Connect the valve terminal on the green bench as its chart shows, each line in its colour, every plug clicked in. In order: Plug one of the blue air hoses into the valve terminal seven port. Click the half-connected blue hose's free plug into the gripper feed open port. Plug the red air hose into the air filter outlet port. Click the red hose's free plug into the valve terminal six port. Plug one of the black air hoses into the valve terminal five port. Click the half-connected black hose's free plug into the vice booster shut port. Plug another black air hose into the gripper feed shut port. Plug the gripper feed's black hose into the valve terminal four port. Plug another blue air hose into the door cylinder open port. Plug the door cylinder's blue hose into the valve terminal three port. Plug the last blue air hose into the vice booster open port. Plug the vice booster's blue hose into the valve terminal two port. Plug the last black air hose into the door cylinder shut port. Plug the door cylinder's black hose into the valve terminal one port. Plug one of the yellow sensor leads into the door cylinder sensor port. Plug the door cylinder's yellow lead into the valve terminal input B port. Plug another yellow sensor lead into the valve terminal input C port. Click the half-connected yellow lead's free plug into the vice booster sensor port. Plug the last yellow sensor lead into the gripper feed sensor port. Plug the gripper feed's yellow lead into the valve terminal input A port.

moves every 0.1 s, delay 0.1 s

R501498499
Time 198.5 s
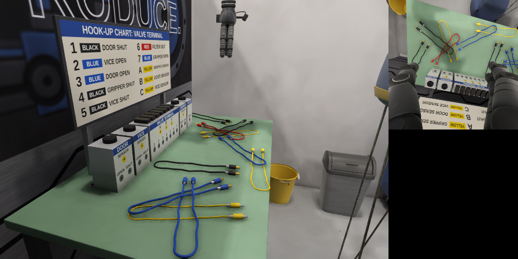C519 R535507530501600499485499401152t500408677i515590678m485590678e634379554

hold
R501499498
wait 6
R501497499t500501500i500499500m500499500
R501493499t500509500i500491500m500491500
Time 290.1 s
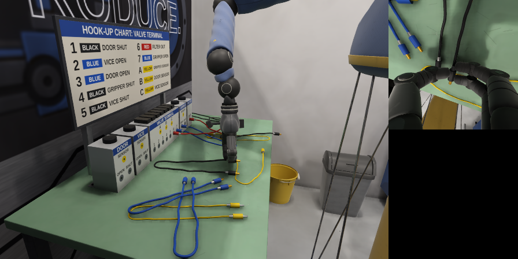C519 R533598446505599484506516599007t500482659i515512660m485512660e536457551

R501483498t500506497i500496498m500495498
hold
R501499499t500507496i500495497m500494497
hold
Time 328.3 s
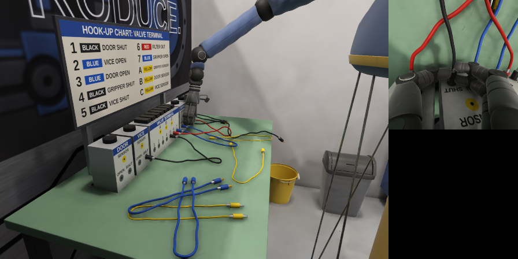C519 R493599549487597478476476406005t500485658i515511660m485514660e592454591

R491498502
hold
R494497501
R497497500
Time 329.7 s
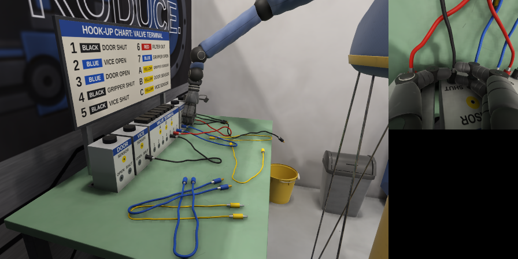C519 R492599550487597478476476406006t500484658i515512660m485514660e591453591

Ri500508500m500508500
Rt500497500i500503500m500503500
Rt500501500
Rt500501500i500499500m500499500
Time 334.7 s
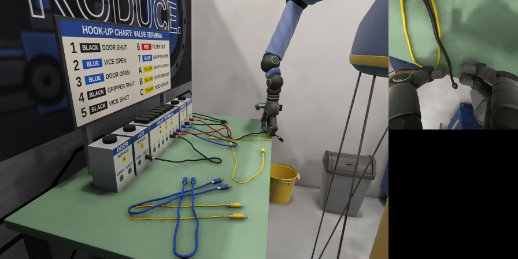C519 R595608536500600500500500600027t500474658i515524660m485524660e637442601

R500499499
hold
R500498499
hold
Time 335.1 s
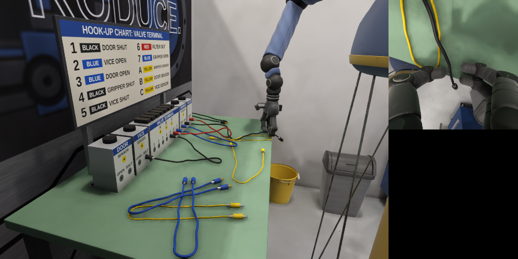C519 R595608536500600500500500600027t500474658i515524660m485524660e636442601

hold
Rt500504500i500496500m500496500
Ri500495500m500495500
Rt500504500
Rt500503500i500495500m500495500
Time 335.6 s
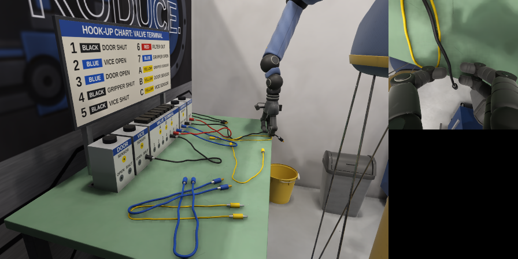C519 R595608536500600500500500600022t500477658i515521660m485522660e637442601

Rt500503500i500495500m500495500
Rt500503500i500495500m500495500
Rt500504500i500495500m500495500
Rt500504500i500495500m500495500
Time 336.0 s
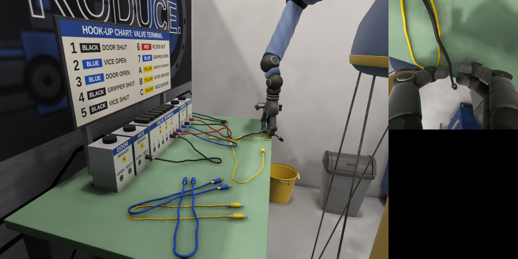C519 R595608536500600500500500600014t500480659i515516660m485517660e637442601

Rt500504500i500495500m500495500
Rt500504500i500495500m500495500
Rt500504500i500495500m500495500
Rt500505500i500495500m500495500
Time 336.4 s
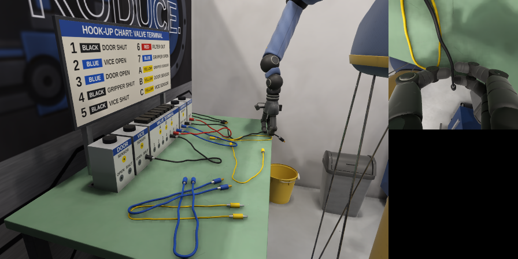C519 R595608536500600500500500600003t500484659i515510660m485510660e637442601

Rt500505499i500494499m500494499
Rt500501499i500494499m500494499
Rt500506496i500495497m500496497
Rt500515490i500489492m500490493
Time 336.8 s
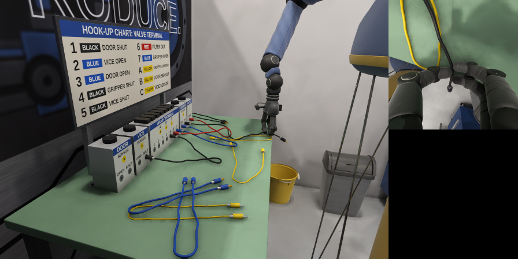C519 R595607536500600500500500600000t500486660i515508662m485508661e637442601

Rt500522485i500483488m500484489
Rt500523483i500482487m500483488
R501499499m500484490
Rt500521484i500482488
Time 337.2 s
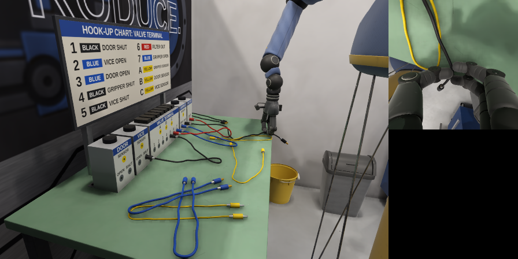C519 R595608536500600500500500600000t500488659i515507660m485505659e637442601

hold
hold
hold
R499490498
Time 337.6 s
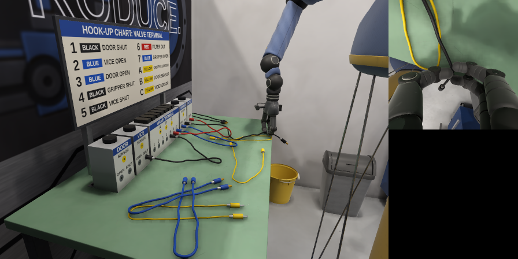C519 R595608536500600500500500600000t500488659i515507660m485505659e636442601

R498481497500501500500
R497472497500504500500
R496467495500508500500
R492468488500512500500
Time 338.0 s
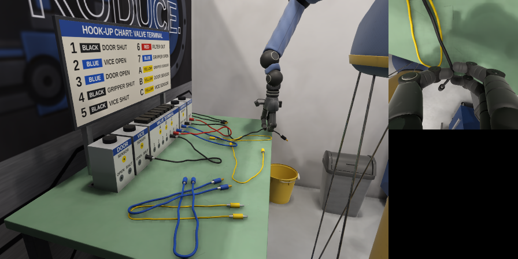C519 R593601536500600500503500600000t500488659i515507660m485505659e641439602

R487473480500516500500
R482485472500519500500
R481495468500522500500
R480499466500524500500
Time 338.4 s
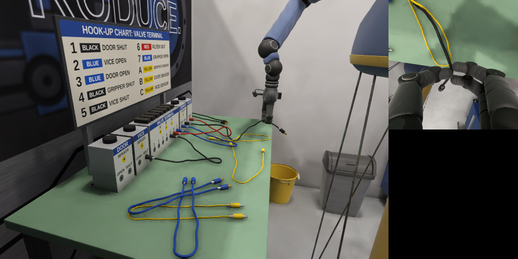C519 R589591530499600500521501598000t500488659i515507660m485505659e639439602

R480499465500526500500
R482499465500528500500
R482499465500529500500
R482499465500530500500
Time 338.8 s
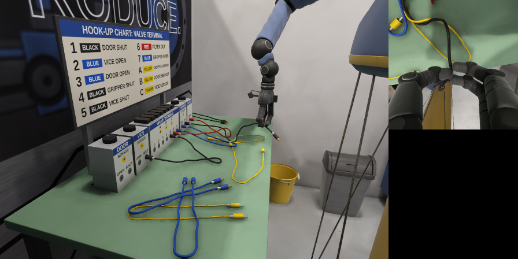C519 R580591515500600500559500581000t500488659i515507660m485505659e620447599

R481499465500530500500
R481499465500530500500e453512485
R481499465500529500500
R481498465500528501500
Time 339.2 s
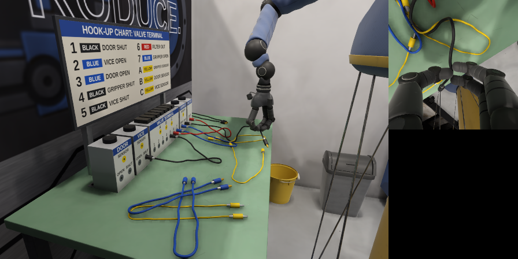C519 R573591503500600500585500553000t500488659i515507660m485505659e599454594

R482498465500527500500
R482499466500525500500
R482501468500522500500
R485510473500519501500
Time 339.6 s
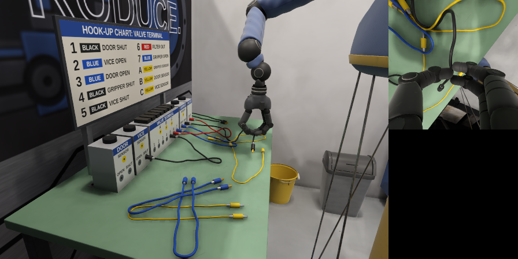C519 R563590487500600500599500511000t500488659i515507660m485505658e579460584

R489520481500516501500e481514486
R496527494500512500500e495513494
R500528503499508500500e506510500
R502524506499504500500e512509505
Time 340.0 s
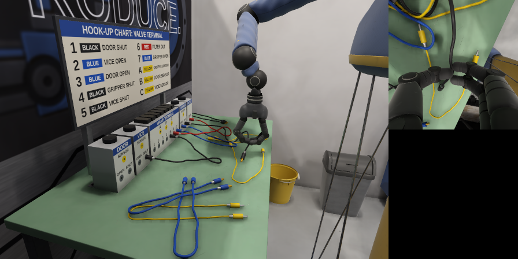C519 R558598479500600501599500487000t500488659i515507660m485504658e568466577

R502517505500502501500e510507505
R501508502
hold
R501499499
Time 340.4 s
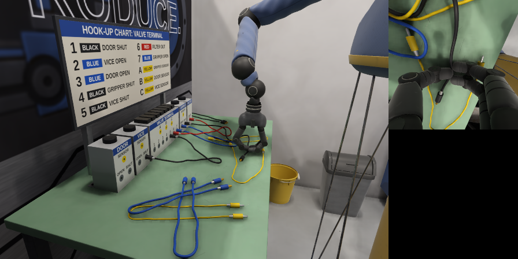C519 R558606481500600500598500483000t500488659i515507660m485504658e570470577

hold
hold
hold
hold
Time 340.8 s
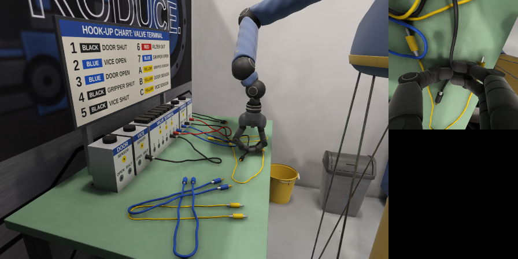C519 R558606481500600500599500483000t500488659i515507660m485504658e571470577

R502499499
hold
hold
hold
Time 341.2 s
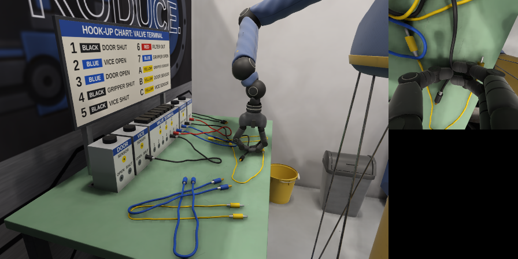C519 R558607482500600500599500483000t500488659i515507660m485504658e571470577

hold
Rt500518487i500485490m500488493
Rt500506493i500497495m500500497
Rt500492499i500512499m500514501
Rt500486500i500517500m500519502
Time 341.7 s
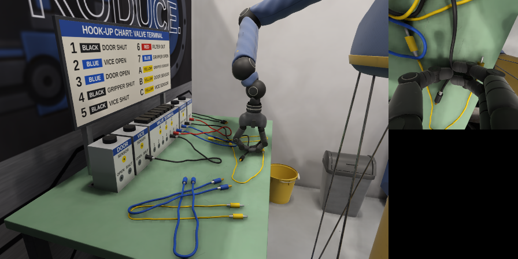C519 R558607482500600500599500483000t500488658i515507660m485505658e571470577

Rt500484502i500518501m500520503
Rt500490501m500511501
Rt500497500i500503500m500503500
Rt500501500
